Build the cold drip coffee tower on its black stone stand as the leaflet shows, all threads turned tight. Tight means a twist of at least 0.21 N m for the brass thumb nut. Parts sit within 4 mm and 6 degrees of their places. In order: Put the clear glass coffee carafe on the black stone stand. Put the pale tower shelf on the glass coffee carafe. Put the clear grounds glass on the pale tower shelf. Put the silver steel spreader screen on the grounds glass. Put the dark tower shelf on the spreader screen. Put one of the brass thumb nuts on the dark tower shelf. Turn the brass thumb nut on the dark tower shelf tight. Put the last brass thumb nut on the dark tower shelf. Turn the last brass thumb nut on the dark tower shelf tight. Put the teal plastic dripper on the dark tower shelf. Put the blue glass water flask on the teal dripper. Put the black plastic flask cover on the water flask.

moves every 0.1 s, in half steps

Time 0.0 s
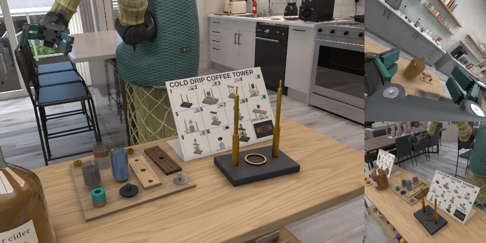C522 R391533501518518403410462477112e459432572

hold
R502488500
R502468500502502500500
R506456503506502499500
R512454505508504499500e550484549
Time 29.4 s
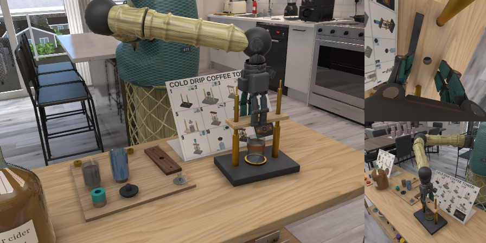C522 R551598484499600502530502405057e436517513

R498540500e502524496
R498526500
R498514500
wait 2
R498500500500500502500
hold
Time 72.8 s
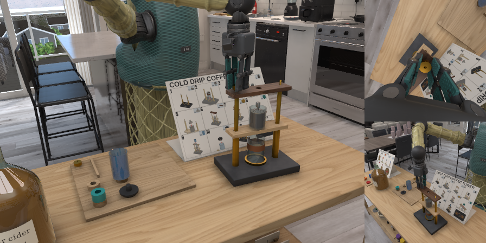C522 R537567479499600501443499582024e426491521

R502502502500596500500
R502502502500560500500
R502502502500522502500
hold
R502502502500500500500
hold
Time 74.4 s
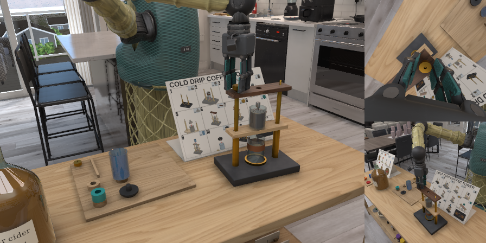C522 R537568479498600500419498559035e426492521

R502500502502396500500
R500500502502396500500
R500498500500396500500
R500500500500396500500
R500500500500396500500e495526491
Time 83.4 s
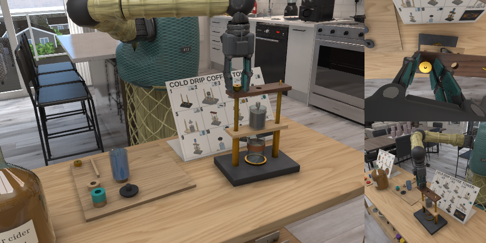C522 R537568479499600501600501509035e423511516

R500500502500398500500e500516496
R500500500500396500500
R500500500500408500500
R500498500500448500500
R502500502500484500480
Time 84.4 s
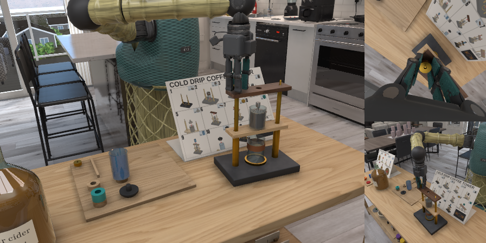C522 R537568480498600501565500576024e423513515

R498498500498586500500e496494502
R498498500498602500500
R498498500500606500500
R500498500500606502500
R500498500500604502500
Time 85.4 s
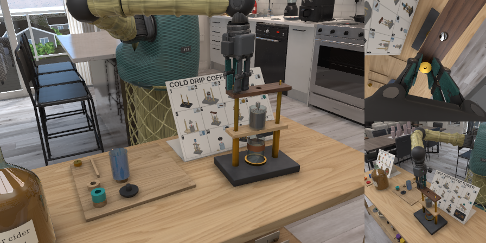C522 R537568480499600501545501411024e423507517

R500500500500604502500
R500500500500604502500e500488504
R500500500498604502500
R500500500498604502500
R500500500500604500500
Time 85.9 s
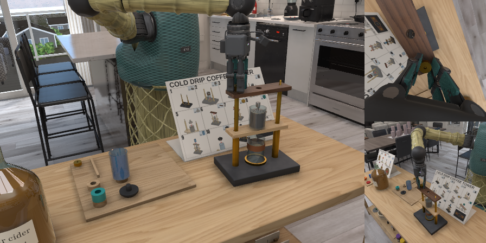C522 R537568480499600501452500412024e424503518

R500500500498604500500
R500500500498604500500e504484504
R500500500500604502500
R500500500500604502500
R500500500498604502500
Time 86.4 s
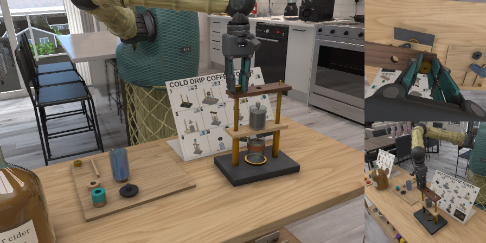C522 R537568479499600501400499491024e425498519

R500500500498604502500e505482507
R500500500498604502500
R500500500498604502500
R500500500500604502500
R500500500500604502500
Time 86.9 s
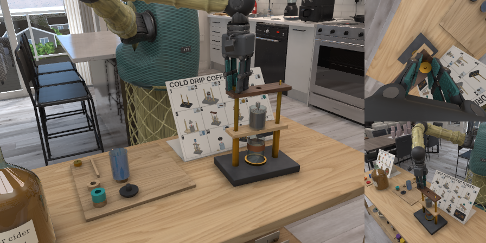C522 R537568479499600501429499571024e426492521

R502500500500604502500e509480507
R502500500500578502500
R500500500500534502500
R500500500500508502500
hold
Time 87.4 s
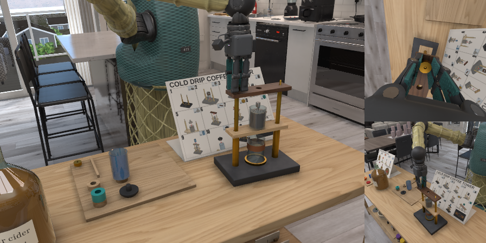C522 R537568479499600500476499597024e427489522

R500500500500500500511
hold
hold
R502498502
hold
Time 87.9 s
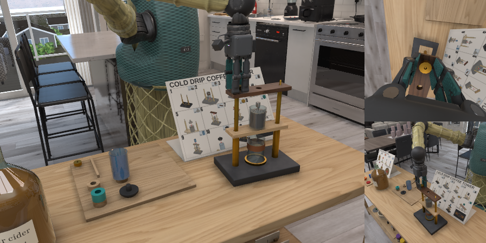C522 R537568479499600500476499597035e427489522

R502498502500472500500
R500500502500430500500
R500500500500404500500
R500500500500398500500
R500498500500398500500
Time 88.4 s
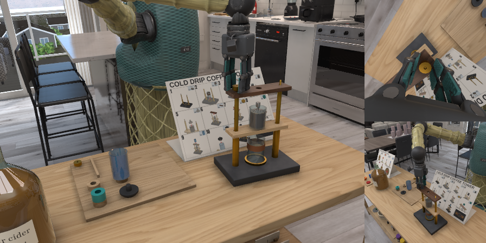C522 R537568479499600500418499557035e426493521

R500500502500396500500e497526490
R500500500500396500500
R500500500500396500500
R500500500500396500500
R502500502500396500500
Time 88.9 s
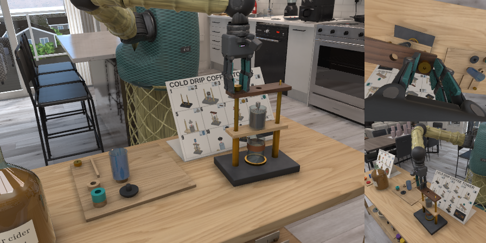C522 R537568479499600500407499464035e424498519

R502498502500396500500e495522493
R500500502500396500500
R500500500502396500500
R500498500502396500500
R500500500500398500500
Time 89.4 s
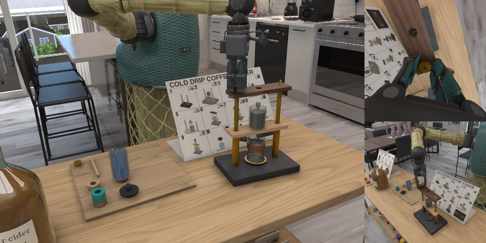C522 R537568479499600501477500403035e424503518

R500500502500398500500e494520495
R500498502500396500500
R502500500500396500500
R502500500500396500500
R502500502500396500500
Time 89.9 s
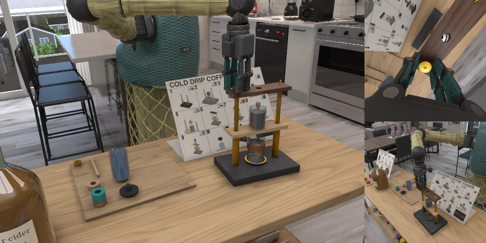C522 R537568479499600500568501426035e423507516

R500498502500396500500e498516496
R500500502500396500500
R500500500500396500500
R500498500500396500500
R500498502500396502500e502516496
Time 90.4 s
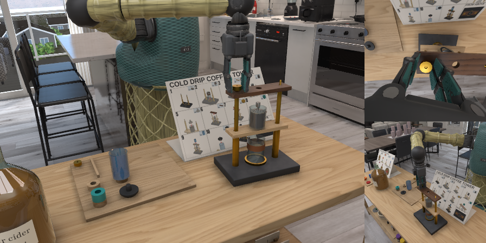C522 R537568479499600500599501515035e422511516

R502500502500396502500
R502502500502396500500
R500498500502404500500
R500498502500440500500
R500500502500478500480
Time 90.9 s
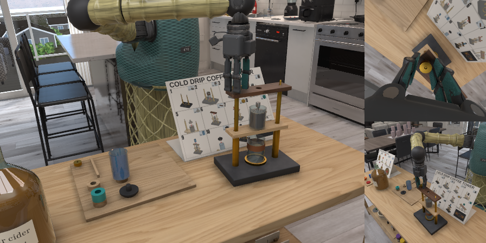C522 R537568480498600501562500578035e423513515

hold
hold
hold
R500500500498508500500
R500500500498544500500
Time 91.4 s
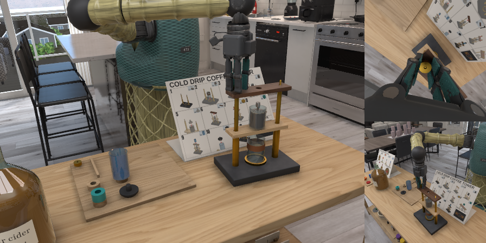C522 R537568480499600501566500575024e423514515

R500500500500582500500
R500500500500602502500e500494502
R500500500500604502500
R500500500500604502500
R500500500498606502500
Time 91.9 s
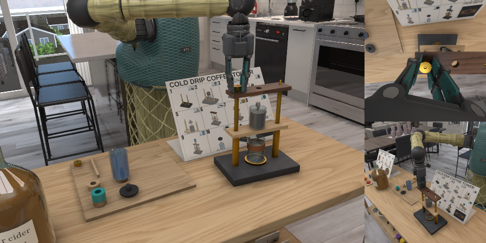C522 R537568480499600501600501491024e423511516

R500500500498604502500
R500500500500604502500e500492502
R500500500500604500500
R500500500500604502500
R500500500500604502500
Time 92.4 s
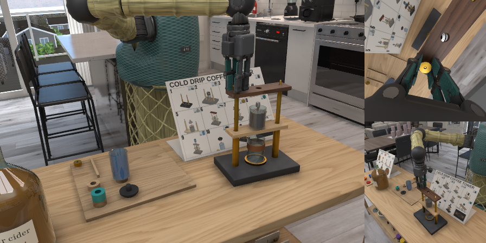C522 R537568480499600501549501413024e423508516

R500500500500604502500
R500500500500604502500
R500500500500604502500e502488504
R500500500500604502500
R500500500500604502500
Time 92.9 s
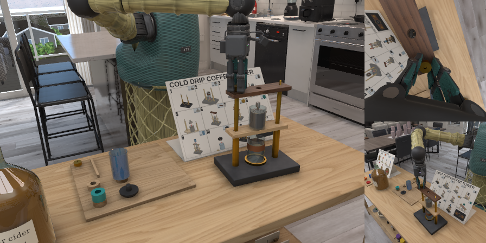C522 R537568480499600501455500411024e423504517

R500500500498604502500
R500500500498604502500
R500500500498604502500
R500500500498604502500e504486504
R500500500498604502500
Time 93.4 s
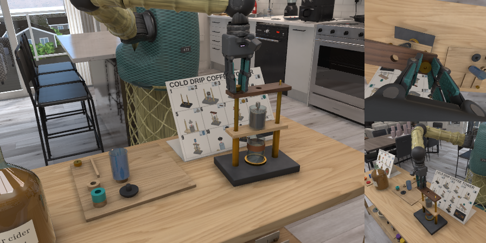C522 R537568479499600501401499487024e424499519

R500500500500604502500
R500500500500604502500
R500500500500604502500
R502500500500604502500
R502500500500604502500e509480507
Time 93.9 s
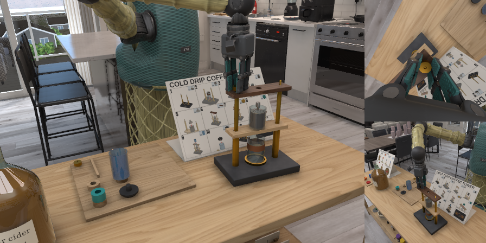C522 R537568479499600501434499575024e426493521

R502500502500604502500
R502500502500584502500
R500500500500544502500
hold
hold
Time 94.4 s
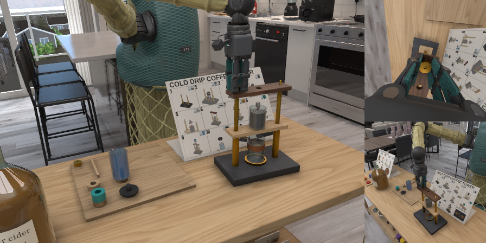C522 R537568479499600500476499597024e427489522

R502500500500500502512
hold
hold
R500498502
R500498502500494500500
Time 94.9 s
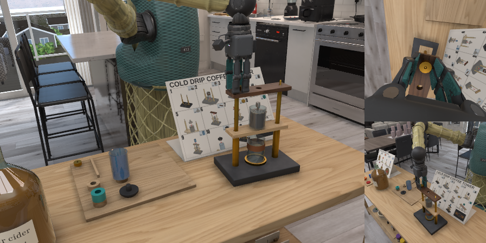C522 R537568479498600500476499597036e428489522

R500500502500460500500
R500500502500422500500
R500500500502402500500e491528489
R500500500502396500500
R500500500500396500500
